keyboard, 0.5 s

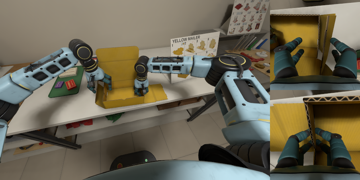R 38 480 373, 0 100 0, -99 1 -15, 0, tips 18 -7 130, 19 5 129, -19 6 130, -19 -6 131. L -183 387 339, 10 99 2, -98 11 -16, 71, tips 18 46 131, 19 -41 131, -19 -40 131, -19 58 129. Base. Head -10 50. Camera 500, 0 77 64, 100 0 0

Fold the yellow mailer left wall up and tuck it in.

L> d5 r4 w1 i1 l6 x7 thumb 0 -5 1 index 0 6 0 middle 0 5 0 ring 0 -10 1
